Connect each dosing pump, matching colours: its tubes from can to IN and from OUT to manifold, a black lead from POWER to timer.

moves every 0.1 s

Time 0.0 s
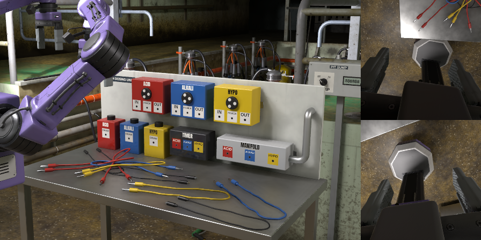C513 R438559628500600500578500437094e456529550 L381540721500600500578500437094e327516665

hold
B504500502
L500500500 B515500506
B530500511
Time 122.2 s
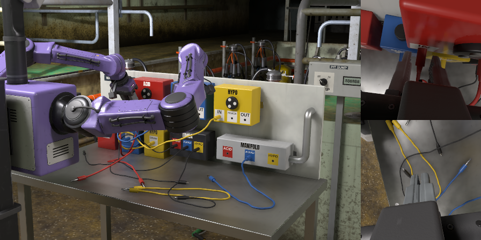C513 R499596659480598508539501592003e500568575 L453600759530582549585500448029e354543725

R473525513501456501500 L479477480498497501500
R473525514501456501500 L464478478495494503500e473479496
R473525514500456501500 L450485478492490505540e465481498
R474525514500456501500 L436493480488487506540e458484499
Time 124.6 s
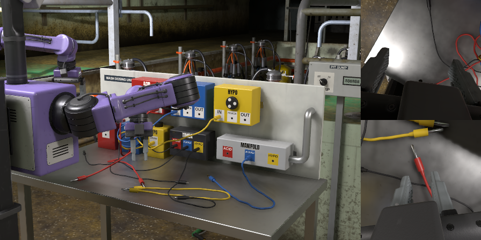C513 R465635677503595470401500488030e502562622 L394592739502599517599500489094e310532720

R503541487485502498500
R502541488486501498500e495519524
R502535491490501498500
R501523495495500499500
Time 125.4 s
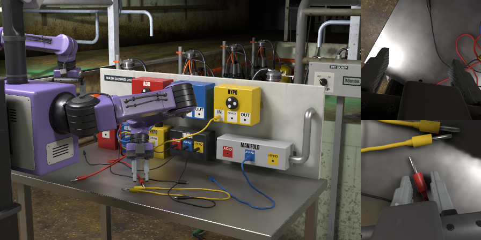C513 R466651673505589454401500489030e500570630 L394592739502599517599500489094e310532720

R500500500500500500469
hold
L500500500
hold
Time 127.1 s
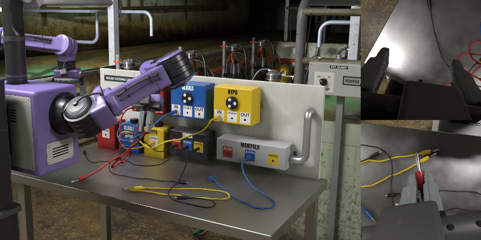C513 R471604670485588455405500530012e497544614 L394592739502599517599500489094e310532720

R518461503498543500500
R521465505499543500500e497491478
R524468506499543501500e499495478
R529472508499543501500e500499480
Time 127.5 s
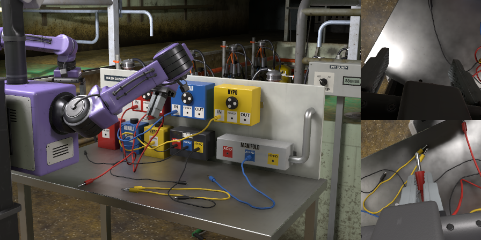C513 R478591672464587467433500574012e495540606 L394592739502599517599500489094e310532720

R533477509499544502500
R536485510499543501500
R538492510499543501500
R539500510500543501500
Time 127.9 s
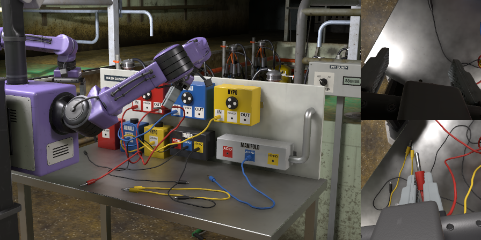C513 R490585675450586490481500598012e496540600 L394592739502599517599500489094e310532720

R539507509500543501500
R537515508501543501500
R536521507501543501500
R533527506501544501500
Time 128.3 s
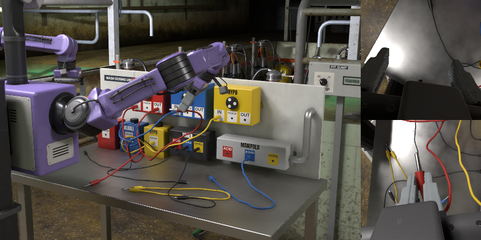C513 R503589678450585518534500594012e498545591 L394592739502599517599500489094e310532720

R531531505501544501500e506531468
R528534506501543501500e508542469
R527536507501543500500e508550472
R527538509501543500500e505549476
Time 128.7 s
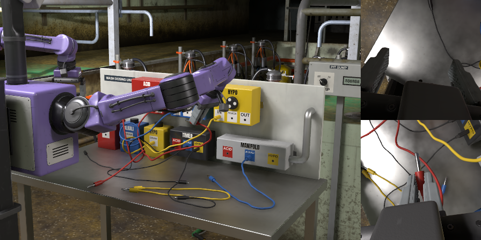C513 R514601680465584542577501563012e500558581 L394592739502599517599500489094e310532720

R528540511501544500500e502542481
R527541514501544500500
R526542516501544500500
R525543517502543499500
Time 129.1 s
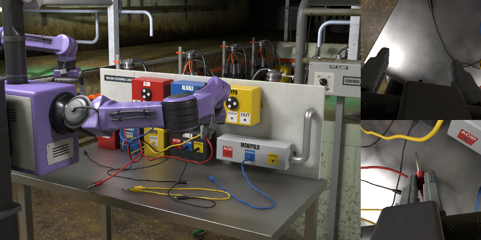C513 R524615685491583554599501514012e501569576 L394592739502599517599500489094e310532720

R525544518502543499500
R523543518501541498500
R521539518501538499500
R519530519500529499500
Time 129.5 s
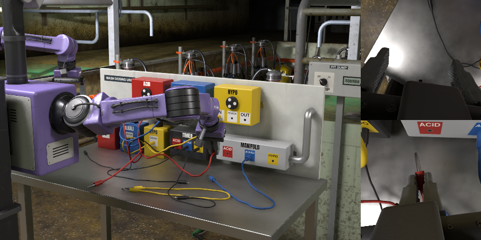C513 R532630691520582553593501464012e502563584 L394592739502598517599500489094e310532720

R517520520500520499500
R513510518500510499500
R509504514
hold
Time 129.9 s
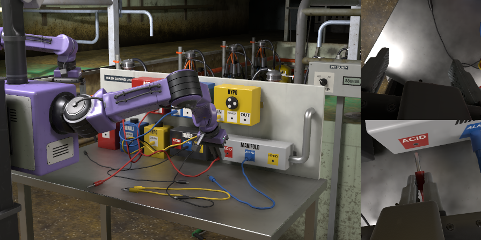C513 R537636698530582549585501448012e503556596 L394592739502599517599500489094e310532720

R502500503
hold
R500500500
hold
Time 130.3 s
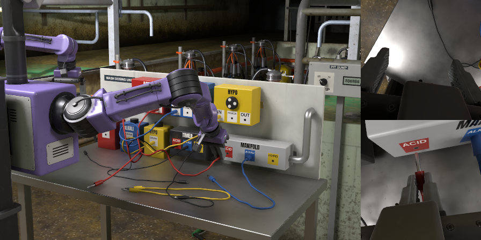C513 R538636699530582549585500448012e503556598 L394592739502599517599500489094e310532720

hold
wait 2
R502499502
R504499505
R506499508
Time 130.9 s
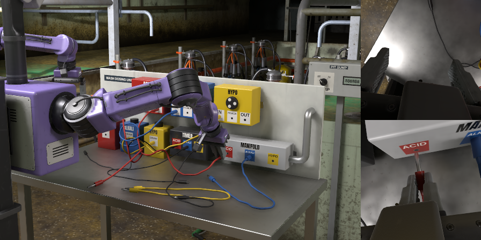C513 R539636699530582549585500448012e503556598 L394592739502599517599500489094e310532720

R507500510
R505500508
hold
hold
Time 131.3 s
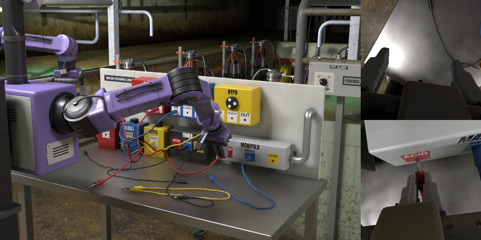C513 R540636702530582549585500448012e503555602 L394592739502599517599500489094e310532720

hold
R503500504
R506500509
R509499514
R511499518
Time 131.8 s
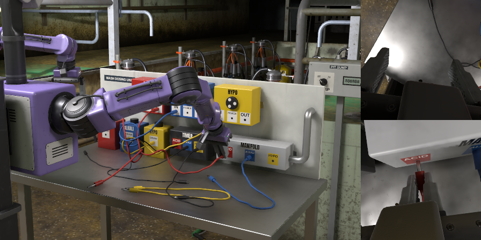C513 R541636703529583548586500448012e503555604 L394592739502598517599500489094e310532720

R513500520
R514500520
R513500521 L502502503
hold
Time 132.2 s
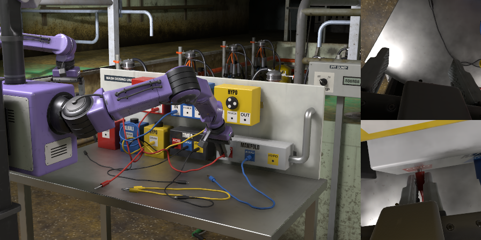C513 R543636706528583548586500449013e502556609 L393592738502598518599500488094e310532720

hold
hold
hold
hold
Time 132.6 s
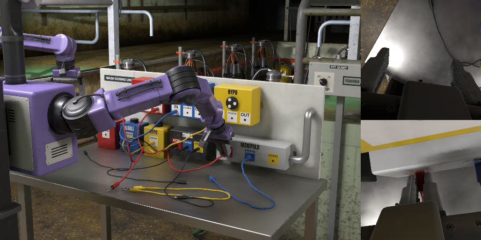C513 R543636707529583547586500448012e502556610 L393592738502598517599500489094e310532720

R503500504
R499500498e501500489
R498500496
hold
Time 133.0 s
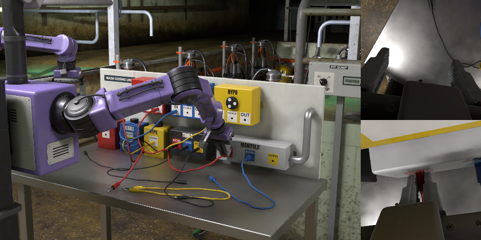C513 R543636707530582549586500448012e503555607 L394592740502599517599500489094e309532720

hold
R498500498 L500499499
R498500497
hold
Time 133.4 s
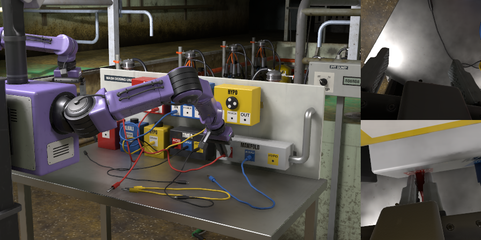C513 R543636707530581550586500448012e503556607 L394592740502599517599500489094e310532720

R499499499500500500500 B500500500
hold
hold
hold
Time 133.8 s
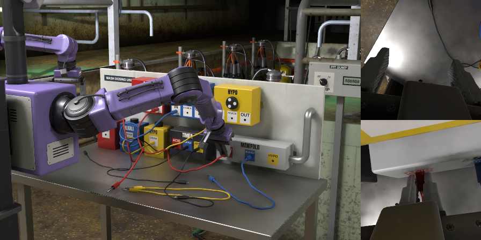C513 R543636707530581550586500449012e503556607 L394592739502599517599500489094e310532720

R500500500500500500500 L500500500
hold
hold
hold
R500500499500500500517 L500501500500499500460
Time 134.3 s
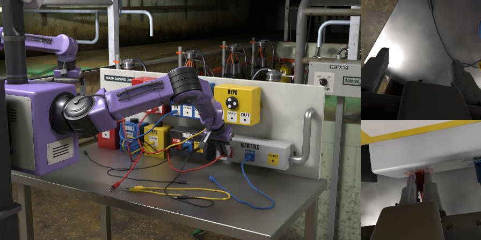C513 R543636707530581550586500449012e503556607 L394592739502599517599500489094e310532720

R499500498499501500500 L502507503501496500460
R499500497 L504517507502492500460
R499500498 L509532515503484500473
R499500499 L512546522504477500500e529504510
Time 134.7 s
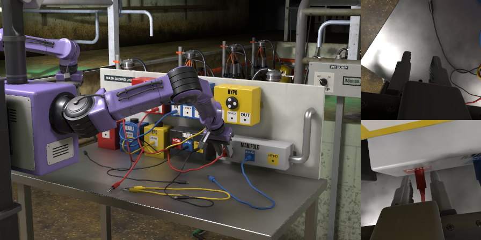C513 R543635706530581550585500448029e503555606 L395597742500598519600500498028e313532721

R498496497 L516556527505472500500e539507513
R495490493499500501500 L517561528505472501500e545512514
R490480485499499501500 L517560527504477501500e545516514
R485471477498496501500 L516557525503484500500e540521514
